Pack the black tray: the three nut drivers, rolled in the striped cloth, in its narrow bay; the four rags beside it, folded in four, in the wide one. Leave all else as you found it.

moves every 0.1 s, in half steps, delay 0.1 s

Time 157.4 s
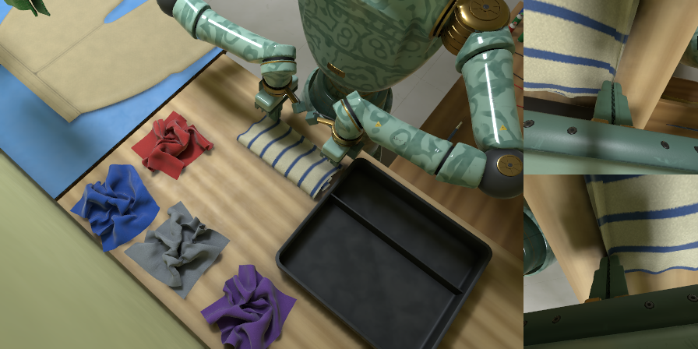C566 R514731396500600499436499423002e457671439 L553730363499600499564501577002e614663326

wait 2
L500502500
R500502500
hold
R501502502 L501500502
R501502502500500500510 L501502502502500499510
R503502503500500500506 L503500503502500499506
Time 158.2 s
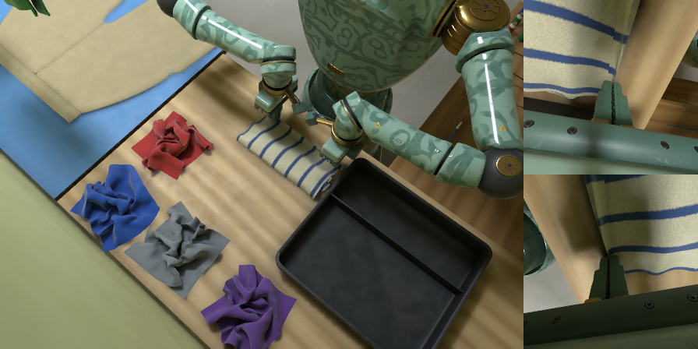C566 R514731396500600499436499423002e457671439 L553730363499600499564501577002e614663326

R502500506 L504500505500500500510
R505496506 L505498506
R505494506500500500513 L505496506500500500508
R505496506 L505498506
R505498506 L505498506
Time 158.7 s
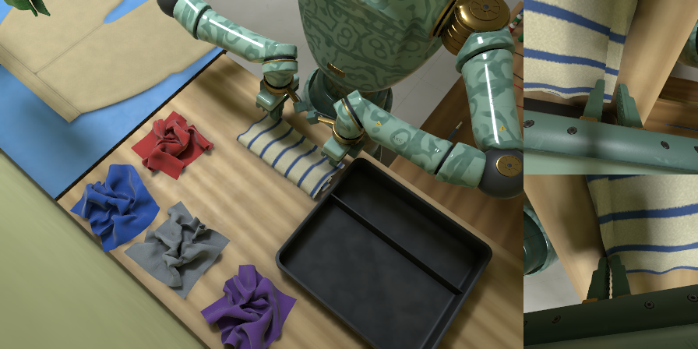C566 R515731397500600499436499423019e457671439 L554730365500600500564500577018e614663326

R505498506 L505498506
R506498508 L506500508
R509500511 L509502511
R510502512 L510502512
R509502514 L510500512
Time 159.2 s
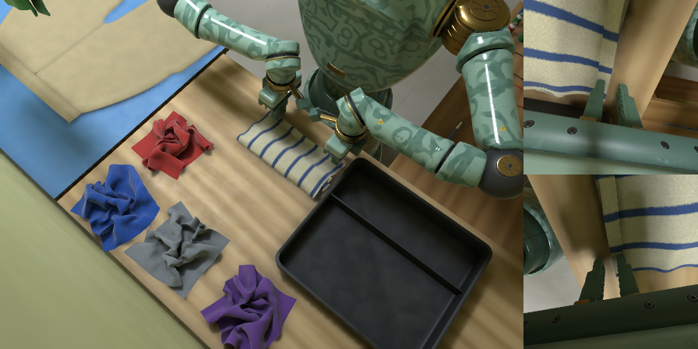C566 R517731399500600499436499423018e457671439 L556730366500600500564500577018e614663326

R509502514 L510500512
R510500512 L510500512
R510500512 L510502512
R510502512 L512502514
R512502514 L512500514
